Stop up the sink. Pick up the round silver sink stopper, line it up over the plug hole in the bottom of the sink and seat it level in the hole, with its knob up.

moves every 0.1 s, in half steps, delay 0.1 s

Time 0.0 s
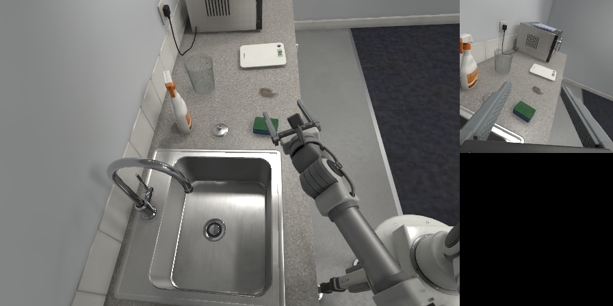C556 R519630364483526595596482522080e565609225

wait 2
R497498499
R494496496498498501500
R488492492496496502500
R483488490496494500500
R479484487496492500500
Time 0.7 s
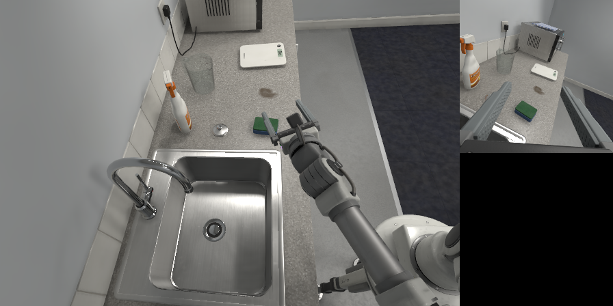C556 R517629363481527594596483524080e567607226

R476480484496490500500
R473476481494488500500
R470474480492488501500e537454517
R469470478492486501500e543450521
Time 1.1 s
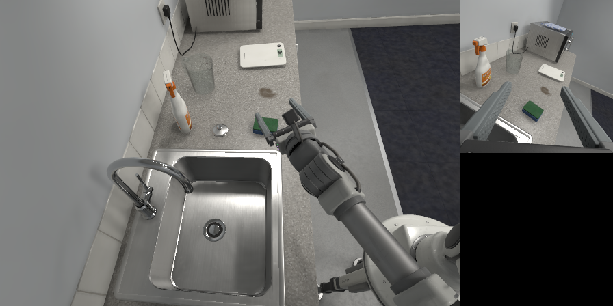C556 R512624359474531591593484532080e573599228

R468464476492486501500e547450524
R468460476492484501500
R469456478492482501500
R473452481492482501500e553446543
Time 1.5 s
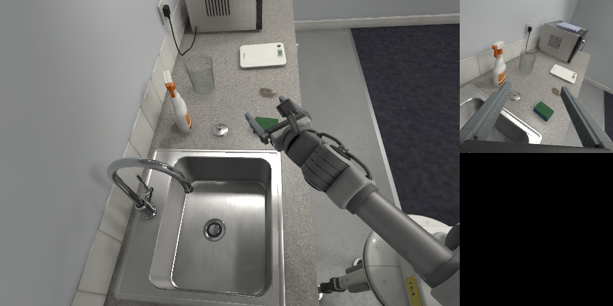C556 R505616354463536586589487543080e584588234

R473450483490484502500e556446552
R476448488490484502500e557448559
R479448491490482502500e556452566
R482448499490482502500e557456574
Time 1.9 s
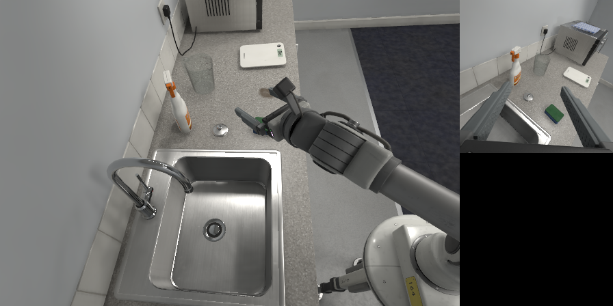C556 R500605351453542578583492555080e595577246

R485450506491482504500e554460584
R486454514493484503500e550466590
R490458522492484501500e544472594
R490464532490486502500e538480601
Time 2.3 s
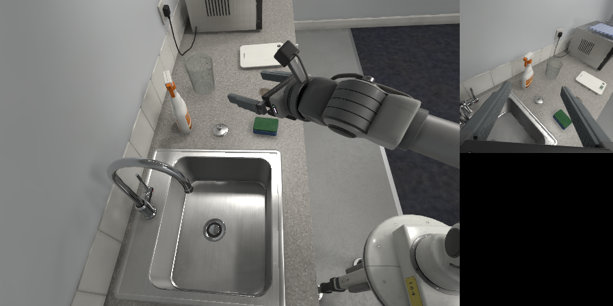C556 R497595352443545568576497565080e606570265

R492472542490486502500e532488608
R490482550490488502500
R489494557489490500500
R488506564489492500500
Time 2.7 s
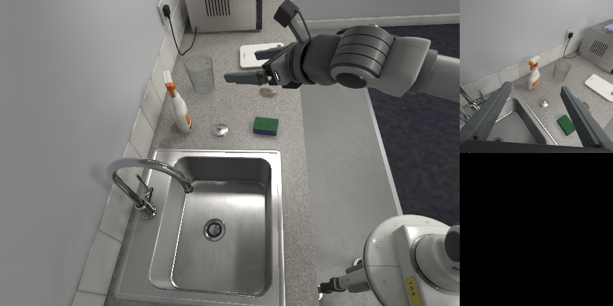C556 R495590362437550559569503572080e611569289

R485520567488492498500
R482532570490494498500
R480546576490494496500
R478560572489496494500e480544602
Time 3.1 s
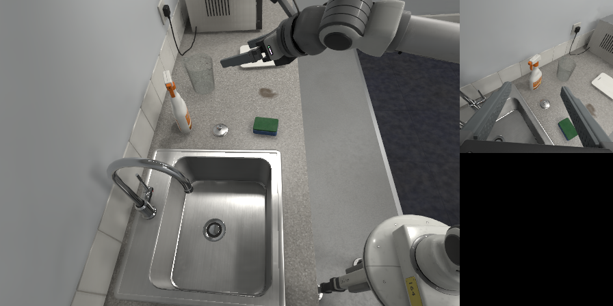C556 R491595376435556551566508575080e609574312

R475572571489498494500e474550600
R475582569490498491500e468556589
R472592562489498489500e461558579
R472602557489498489500e458562572
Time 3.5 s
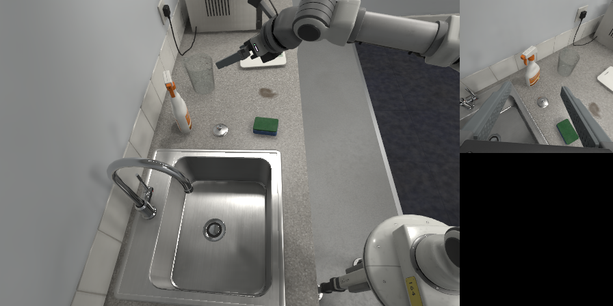C556 R486611391438564545565510576080e602586332

R473608550491500489500e457564563
R475614543492500486500e456568555
R473614535492500486500e455566547
R477616529492500486500e456566540
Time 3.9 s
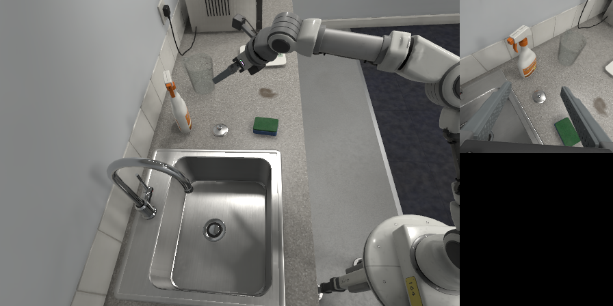C556 R480635402444573539565509575080e592601344

R481612523492500486500e459562532
R484610518494500485500e460562528
R486604512496500486500e464558522
R488598507496500486500e466554516
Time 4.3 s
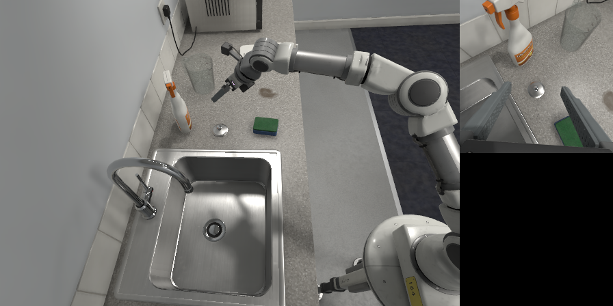C556 R476659406452581535566506575080e584614350

R491588504495500487500e468548511
R494580500495500489500e472544510
R496568500498500490500e479538507
R497556497499500492500e480532504
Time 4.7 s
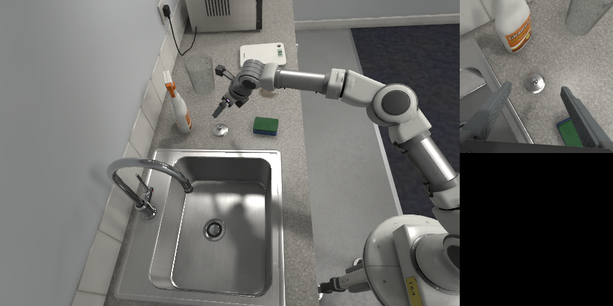C556 R474678407460586532566503575080e578624352

R497546497497500493500e483526501
R499534498498500494500e487520501
R500520500
R500512500
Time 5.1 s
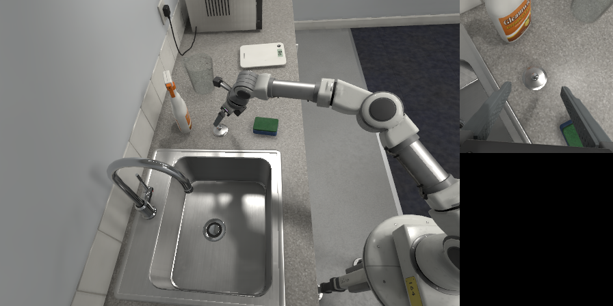C556 R474687407464588531566501575080e575628353

hold
hold
hold
R495516504500500500490
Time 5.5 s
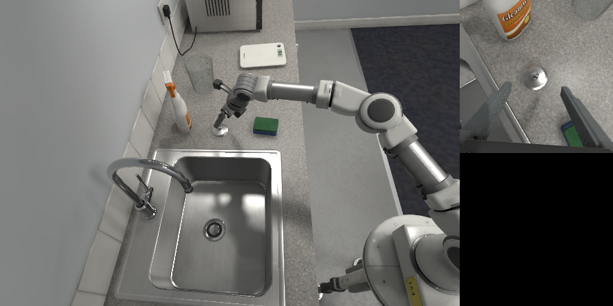C556 R474688407464588531566500575080e575628353

R487536510501500497480
R475566517
R466584523500498500489
R472574520
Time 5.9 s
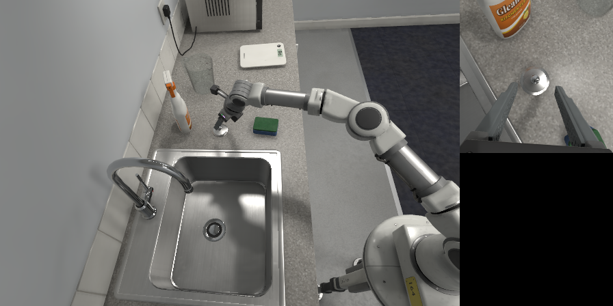C556 R469700410465588531566500575049e567639351

R482548514500500500491
R490524506
R493516505
R497508503
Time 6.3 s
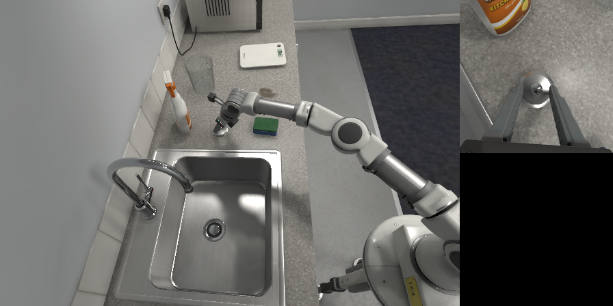C556 R466708412465589531566500575040e562646349

hold
hold
R500498500501500502460
hold
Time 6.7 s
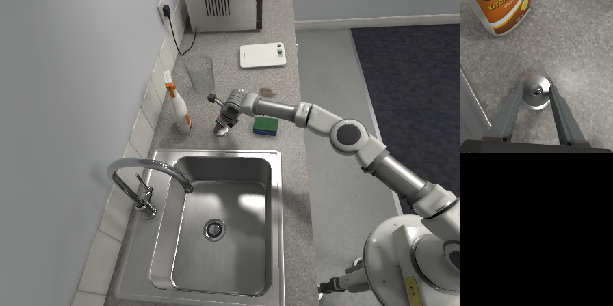C556 R466708412465588531566500575031e562646349

hold
R500500500
hold
hold
R505486496
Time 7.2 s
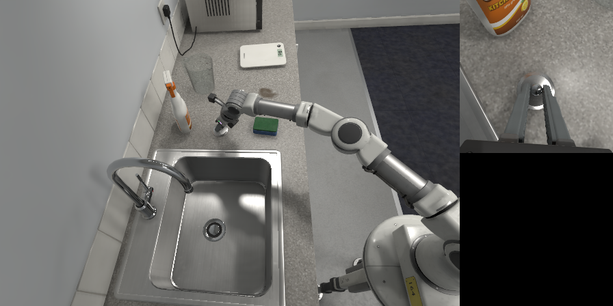C556 R466708412464588531566500575019e563646349

R511470489
R516450480500498500500
R521440472499494498500e541450515
R527430456499490498500
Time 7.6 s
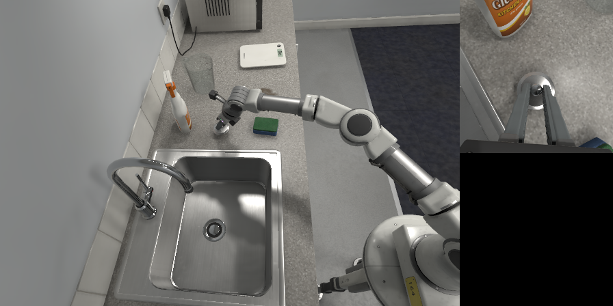C556 R469699408464588531564500577019e569636352

R534432440500488500500
R539448421500486500500
R540472408497486499500
R538492398497486499500e558444500
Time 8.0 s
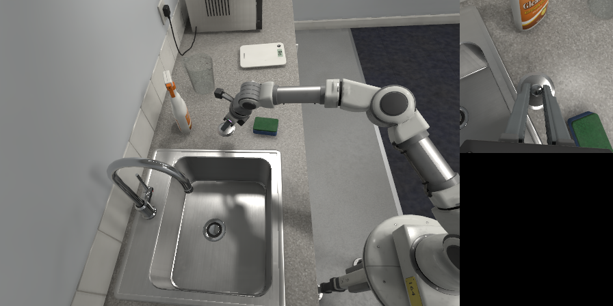C556 R477688393461588528557499582019e584620353

R535502397497486499500e550454496
R531510398497486499500e539458490
R527516398497488499500e527462487
R519528399500488500500e512474488
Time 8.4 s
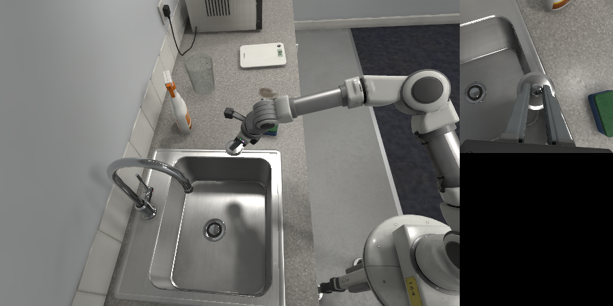C556 R484689371459588523549500587019e592610352

R509542403500486500500
R494558412497486499500
R483570423497486499500
R473580435500486500500
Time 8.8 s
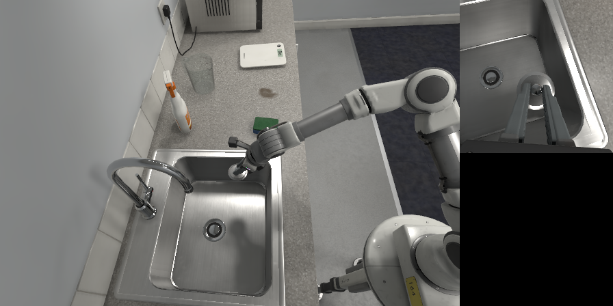C556 R484701352457588519540500592019e588610350

R465584447500486500500e445546503
R459588454500488500500e441558505
R458586457500488500500e442560502
R462578460500488500500e447556498
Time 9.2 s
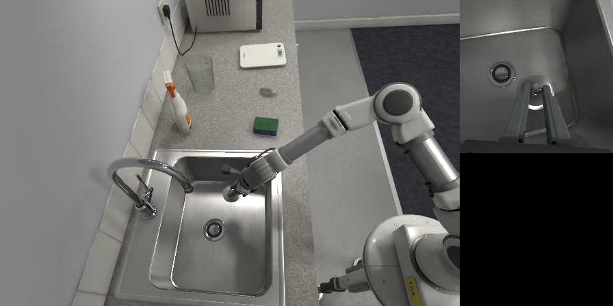C556 R476719341456589515531500595019e576621350

R467570468501490502500
R475552476
R482538482
R490520491
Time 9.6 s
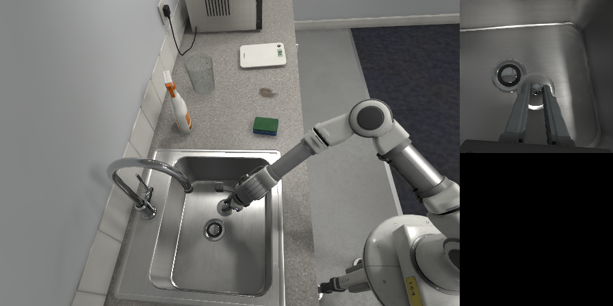C556 R470732336455588513527500596019e568629348

hold
hold
hold
hold
R490508487
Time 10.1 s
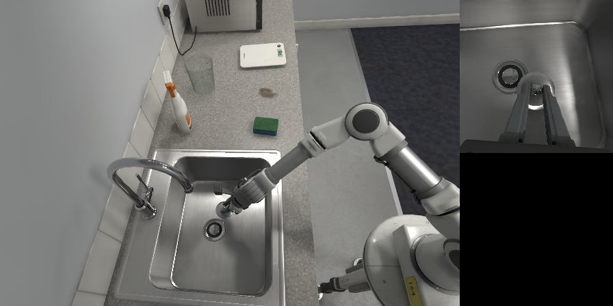C556 R469732335455588513527500596019e567630348

R476520473
R460536456e457540479
R451546445500498500500
R458550452
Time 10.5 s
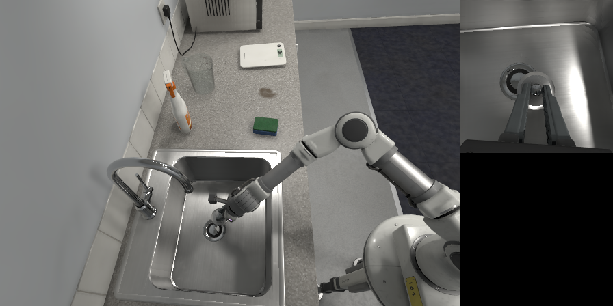C556 R462739327455588512526500597019e558637344

R471546467
R484540483
R492532492
R499524498
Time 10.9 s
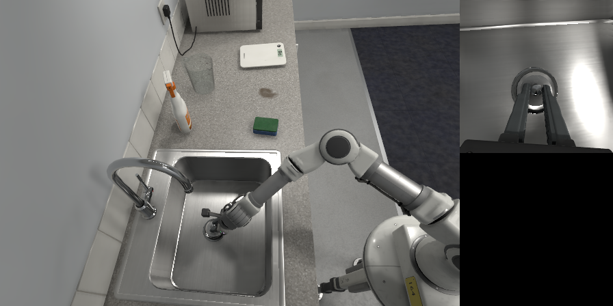C556 R458748322455588512526500597019e552644340

R500514500
R500510500
R500508500e502514506
Re502512506
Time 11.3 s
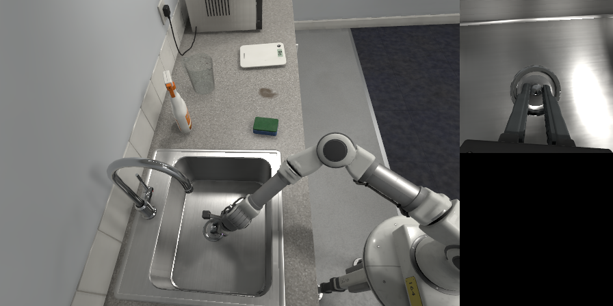C556 R458751322454588513526500597019e552646340

hold
hold
R500500500
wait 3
R500500500500500500517
hold
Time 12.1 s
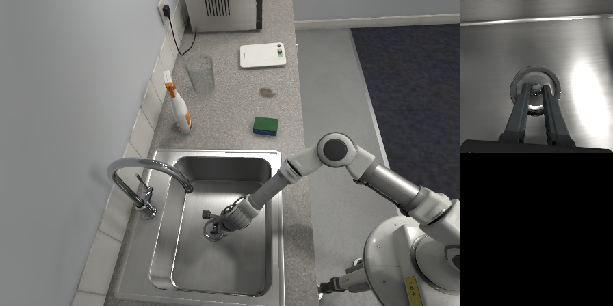C556 R457751322454588512526500597019e552646340

hold
hold
R504496498500500500540
R512482497500500500540
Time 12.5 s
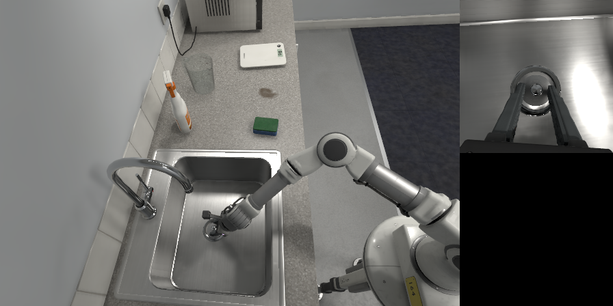C556 R458751322454588512526500597043e553646340

R522464495500500500530
R532444493
R541428489e535440516
R548418486
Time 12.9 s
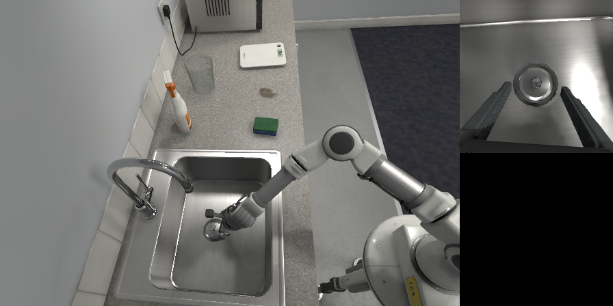C556 R463741321454588513526500597080e558636343

R552418485
R552424485
R545438488e541444505
R535452490e534460503
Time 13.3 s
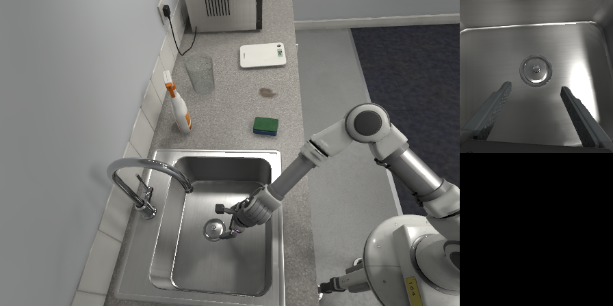C556 R474724318454588513526500597080e567620344

R523468493e524472501
R512484497499500498500
hold
hold
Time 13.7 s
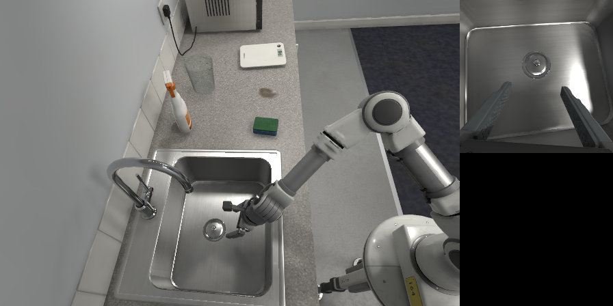C556 R478718317455588512526500597080e571617344

hold
hold
hold
hold
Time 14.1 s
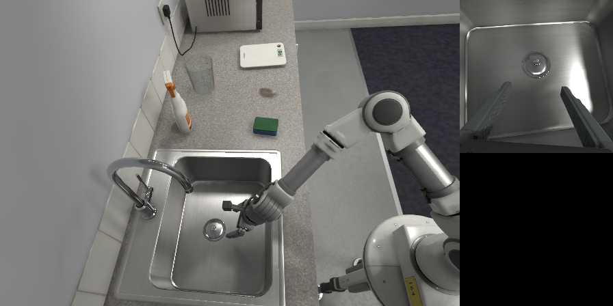C556 R478718317455588512526500597080e570617344

hold
hold
hold
hold
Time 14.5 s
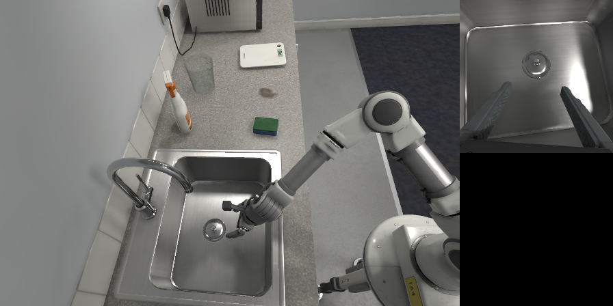C556 R478719317455588512526500597080e570617344

done
